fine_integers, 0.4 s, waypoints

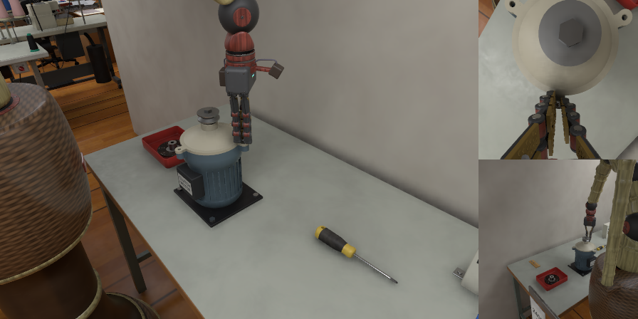R 578 -150 219, -1 0 -100, 63 78 0, 8. Base. Camera 278 -806 623, 33 76 -55, 90 -43 -5
57807,-14992,21884,-10403,-29580,-30,789,0,0,0

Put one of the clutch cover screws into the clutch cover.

57934,-14996,21763,-21146,-23126,-52,631,7,-2,0
